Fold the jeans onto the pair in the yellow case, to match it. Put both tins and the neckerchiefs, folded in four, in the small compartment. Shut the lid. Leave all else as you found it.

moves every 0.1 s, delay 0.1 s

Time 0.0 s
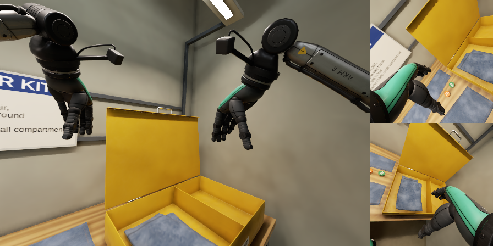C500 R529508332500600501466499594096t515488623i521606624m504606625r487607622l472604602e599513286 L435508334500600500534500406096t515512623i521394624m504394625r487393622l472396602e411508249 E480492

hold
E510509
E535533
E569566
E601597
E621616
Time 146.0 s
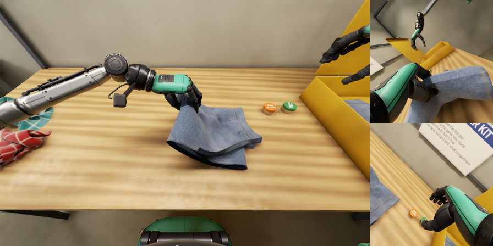C551 R598542332493596525475474593059t515510625i521584625m504584626r488585622l472587609e618494215 L508569324547588500412547501009t517468625i523444626m505444626r487450622l473451609e396548279 E500542

L511473500500500504500
L511473500500500504500e509481512
L510473501500500504500e510480512
L510474501500500504500e510482511
L511474501500500503500e512483511
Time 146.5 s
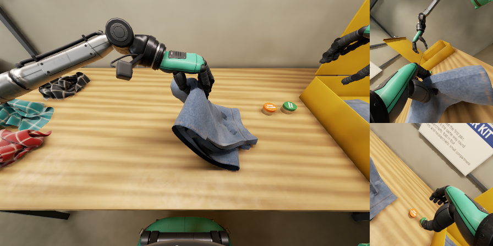C551 R598542332493596525475474593059t515510625i521584625m504584626r488585622l472587609e618494215 L513556324540592500408540501009t517468625i523444626m505444626r487450622l473451609e402539285 E500542

L510473501500500503500
L511473501500499504500
L512474501500499505500
L512474502501499505500t503463483
L512474502501499505500
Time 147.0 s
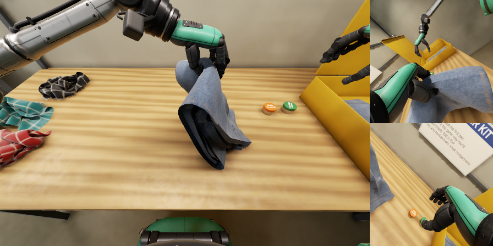C551 R598542332493596525475474593059t515510625i521584625m504584626r488585622l472587609e618494215 L519543325533594500406533500009t517468625i523444626m505444626r487450622l473451609e410530291 E500542

L512474502500498504500
L511474502500498504500e517478506
L509474503500499504500e516477504
L507474503500498505500
L505475503500495504500
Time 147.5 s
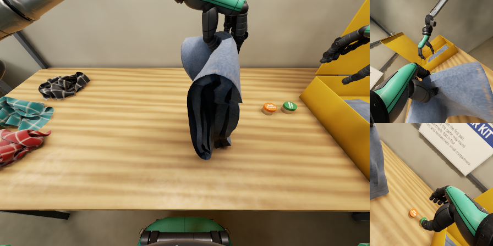C551 R598542332493596525475474593059t515510625i521584625m504584626r488585622l472587609e618494215 L525530327525597501403525497009t517468625i523444626m505445626r487450622l473451609e419519294 E500542

L503476503500491503500
L501475503500490502500
L500475503500490502500
L500475503500489502500
L500476503500489502500
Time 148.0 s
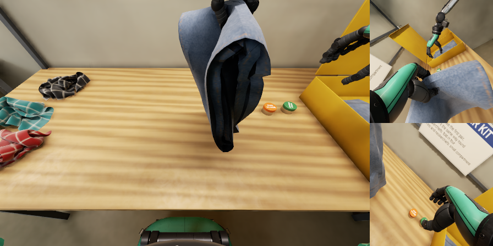C551 R598542332493597525475474593059t515510625i521584625m504584626r488585622l472587609e618494215 L526519329520598504404520479009t516468625i523444626m505445626r487450621l473451609e422509292 E500542

L499476503500490502500
L498478503500491502500e505480493
L498485502500494502500
L499493500500497501500
hold
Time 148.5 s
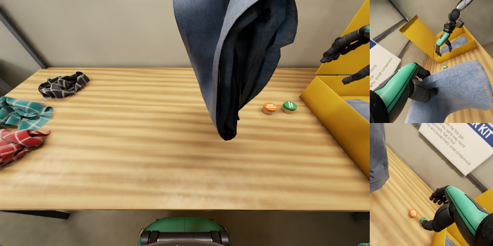C551 R598542332493596525475474593059t515510625i521584625m504584626r488585622l472587609e618494215 L525510331516599506407517467008t516468625i523444626m505445626r487450621l473451609e424501290 E500542

hold
hold
hold
hold
hold
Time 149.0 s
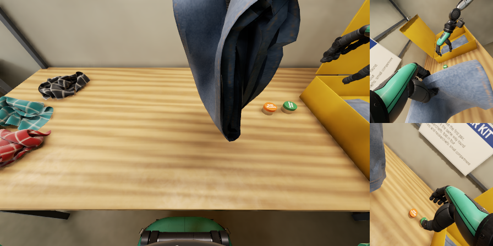C551 R598542332493596525475474593059t515510625i521584625m504584626r488585622l472587609e618494215 L525510331516598506407517467008t516468625i523444626m505445626r487450621l473451609e424501290 E500542

hold
hold
hold
hold
hold
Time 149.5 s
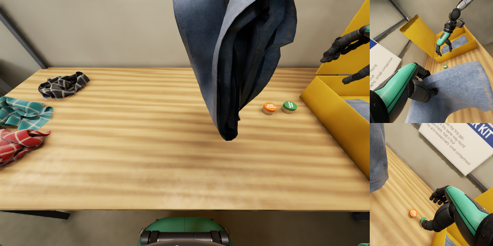C551 R598542332493596525475474593059t515510625i521584625m504584626r488585622l472587609e618494215 L525510331516598506407517467009t516468625i523444626m505445626r487450621l473451609e424501290 E500542

hold
hold
hold
hold
hold
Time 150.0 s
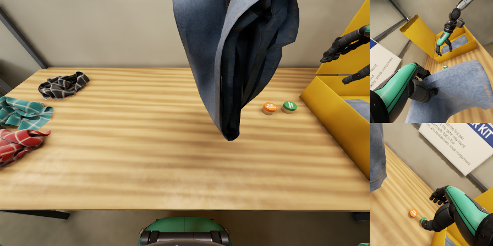C551 R598542332493596525475474593059t515510625i521584625m504584626r488585622l472587609e618494215 L525510331516598506407517467009t516468625i523444626m505445626r487450621l473451609e424501290 E500542

hold
hold
hold
hold
hold
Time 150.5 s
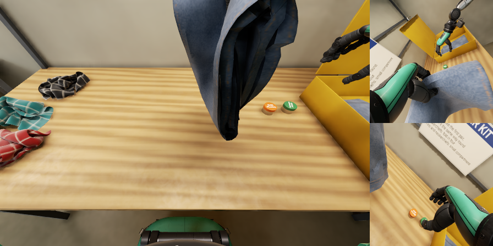C551 R598542332493596525475474593059t515510625i521584625m504584626r488585622l472587609e618494215 L525510331516598506407517467009t516468625i523444626m505445626r487450621l473451609e424501290 E500542

hold
hold
hold
hold
hold
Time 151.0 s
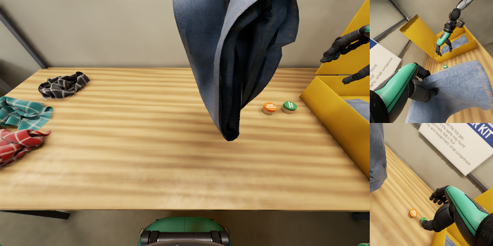C551 R598542332493596525475474593059t515510625i521584625m504584626r488585622l472587609e618494215 L525510331516598506407517467009t516468625i523444626m505445626r487450621l473451609e424501290 E500542

hold
hold
hold
hold
hold
L497495501500496500500
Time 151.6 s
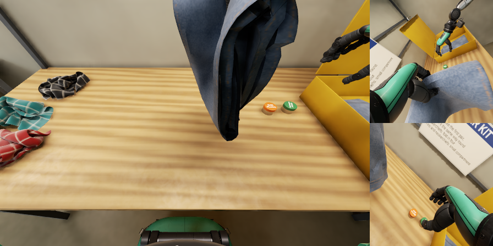C551 R598542332493596525475474593059t515510625i521584625m504584626r488585622l472587609e618494215 L525510331516598506407517467009t516468625i523444626m505445626r487450621l473451609e424501290 E500542

L494492503500491500500
L492491503500489500500
L493491502500489500500
L494492502500489500500
L493492503500489501500i496521491
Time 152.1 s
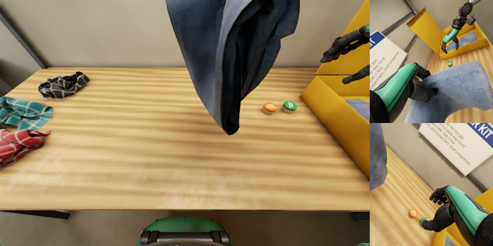C551 R598542332493596525475474593059t515510625i521584625m504584626r488585622l472587609e618494215 L522508333515598508414517452008t516468625i523444626m505445626r487450621l473451609e422498287 E500542

L493492503500489501500
L493491503500489500500
L493491503500489500500m500512494
L493491503500489500500
L494492503501489500500e500489493
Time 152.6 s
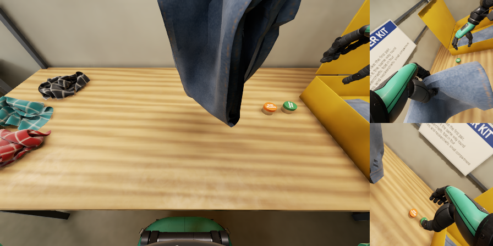C551 R598542332493596525475474593059t515510625i521584625m504584626r488585622l472587609e618494215 L518505335513599511426517435008t516468625i523445626m505445626r487451621l473451609e421494284 E500542

L494492503500489500500e500490493
L494491503500489500500e501490493
L493491503500489501500e502491494
L493492503500489501500e502491494
L494492503500489500500e503491494
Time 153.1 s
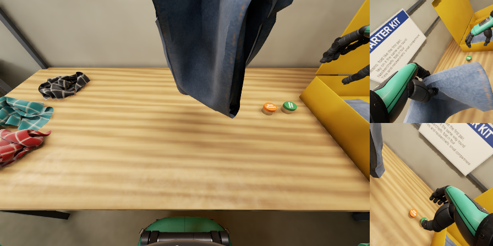C551 R598542332493596525475474593059t515510625i521584625m504584626r488585622l472587609e618494215 L515502337510599514440517422008t516468625i523445626m505445626r487450621l473451609e422489281 E500542

L494492503500489500500
L493491503500489501500
L493491503500489501500
L494492503501489500500
L494492503501489500500
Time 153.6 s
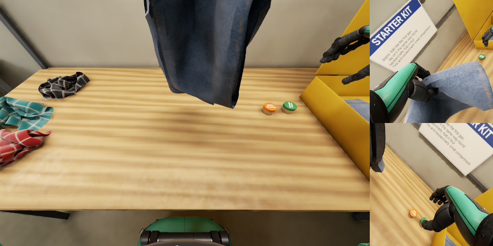C551 R598542332493596525475474593059t515510625i521584625m504584626r488585622l472587609e618494215 L511499340507599515458517411008t515468625i523445626m505445626r487450621l473451609e424485279 E500542

L494491503500490500500
L493491503500489500500
L493492503500489501500
L494492503500489501500
L494492503500489500500
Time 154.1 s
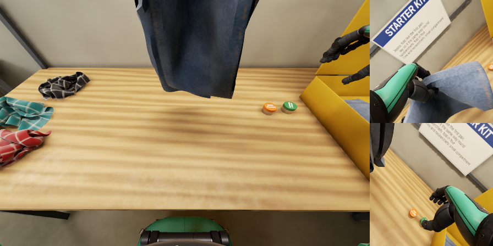C551 R598542332493596525475474593059t515510625i521584625m504584626r488585622l472587609e618494215 L508495342504598517476517404008t515468625i523445626m505445626r487450621l473451609e427482277 E500542

L494492503500489500500e508492494
L493491503500489500500e508492494
L493491502500489500500e509493496
L494492502500490501500e509495497
L497495501500494501500e507497498
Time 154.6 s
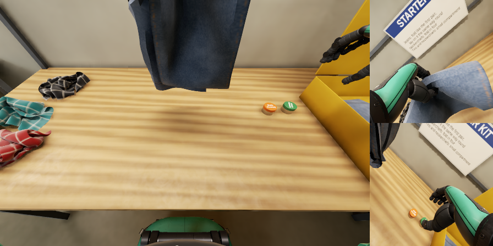C551 R598542332493596525475474593059t515510625i521584625m504584626r488585622l472587609e618494215 L504492344501598517496517402008t515468625i523445626m505445626r487450621l473451609e431479275 E500542

L499497500e503499499
L500497499500499500500e501499499
Le500499499
hold
hold
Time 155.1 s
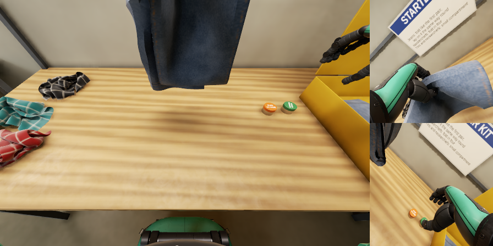C551 R598542332493596525475474593059t515510625i521584625m504584626r488585622l472587609e618494215 L504492345500598517500517402008t515468625i523445626m505445626r487450621l473451609e432478275 E500542

hold
hold
hold
hold
hold
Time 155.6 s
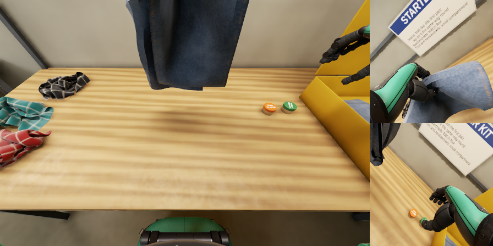C551 R598542332493596525475474593059t515510625i521584625m504584626r488585622l472587609e618494215 L504492345500598517500517402008t515468625i523445626m505445626r487450621l473451609e432478275 E500542

hold
hold
hold
hold
hold
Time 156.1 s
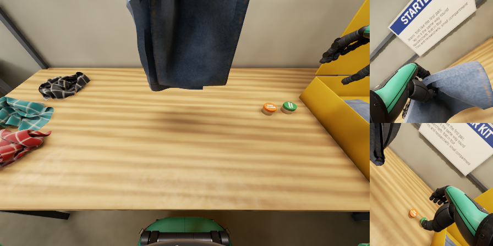C551 R598542332493596525475474593059t515510625i521584625m504584626r488585622l472587609e618494215 L504492345500598517500517402008t515468625i523445626m505445626r487450621l473451609e432478275 E500542

hold
hold
hold
hold
hold
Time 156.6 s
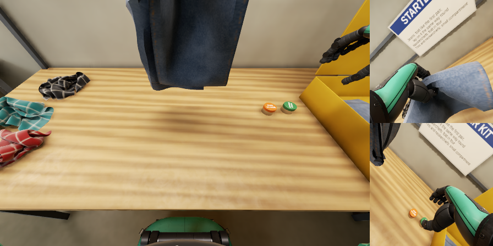C551 R598542332493596525475474593059t515510625i521584625m504584626r488585622l472587609e618494215 L504492345500598517500517402008t515468625i523445626m505445626r487450621l473451609e432478275 E500542

hold
hold
hold
hold
hold
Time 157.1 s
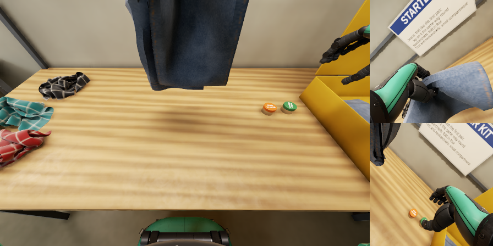C551 R598542332493596525475474593059t515510625i521584625m504584626r488585622l472587609e618494215 L504492345500598517500517402008t515468625i523445626m505445626r487450621l473451609e432478275 E500542

hold
hold
hold
hold
hold
hold
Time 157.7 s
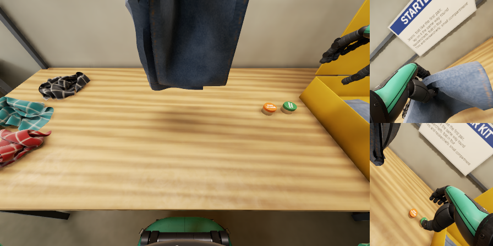C551 R598542332493596525475474593059t515510625i521584625m504584626r488585622l472587609e618494215 L504492345500598517500517402008t515468625i523445626m505445626r487450621l473451609e432478275 E500542

hold
hold
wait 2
B500498500
B500494500
B500489500
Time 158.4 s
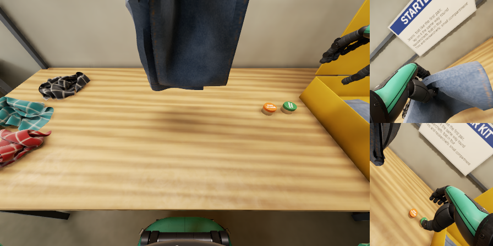C551 R598542332493597525475474593059t515510625i521584625m504584626r488585622l472587609e619494215 L504492345500598517500517402008t515468625i523445626m505445626r487450621l473451609e433478275 E500542

B499485500
B499482500
B499478500
B500474500
B499471501
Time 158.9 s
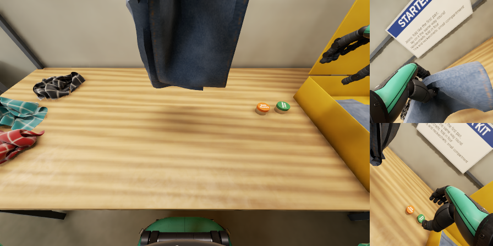C551 R598542332493597525475474593059t515510625i521584625m504584626r488585622l472587609e620494215 L504492345500598517500517402008t515468625i523445626m505445626r487450621l473451609e434478275 E500542

B499468500
B499464500
B499461500
B498458500
B499456500
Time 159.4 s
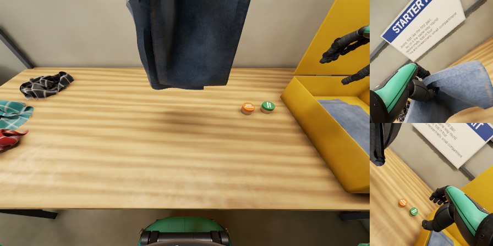C551 R598542332493597525475474593059t515510625i521584625m504584626r488585622l472587609e620494214 L504492345500598517500517402008t515468625i523445626m505445626r487450621l473451609e435478275 E500542

B499453501
B498451501
B498449500
B498447500
B498444500
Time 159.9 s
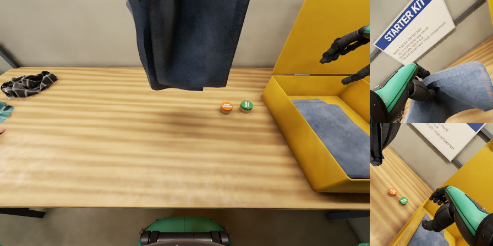C551 R598542332493596525475474593059t515510625i521584625m504584626r488585622l472587609e621494215 L504492345500598517500517402008t515468625i523445626m505445626r487450621l473451609e435478275 E500542

B498443500
B499443500
L500498499 B498442500
B498441501
B498440501
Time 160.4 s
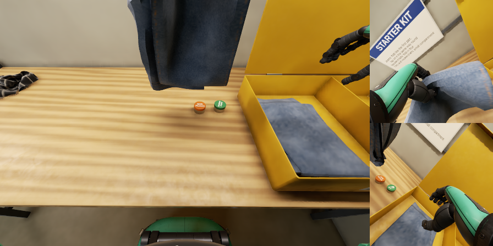C551 R598542332493597525475474593059t515510625i521584625m504584626r488585622l472587609e621494214 L504492345500598517500517402008t515468625i523445626m505445626r487450621l473451609e435478275 E500542

B498440500
B498440500
B498441500
B498442500
B498443500
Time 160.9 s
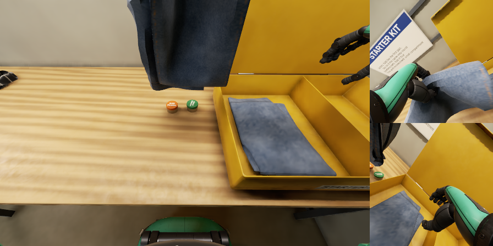C551 R598542332493596525475474593059t515510625i521584625m504584626r488585622l472587609e621494215 L504492345500598517500517402008t515468625i523445626m505445626r487450621l473451609e435478275 E500542

B499443501
B499445501
B498447500
B498449500
B499450500
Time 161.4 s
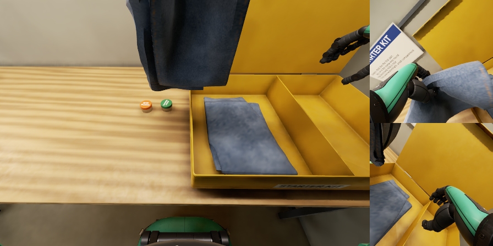C551 R598542332493597525475474593059t515510625i521584625m504584626r488585622l472587609e620494214 L504492345500598517500517402008t515468625i523445626m505445626r487450621l473451609e434478275 E500542

B499453500
B498456500
B498458500
B499461500
B499465501
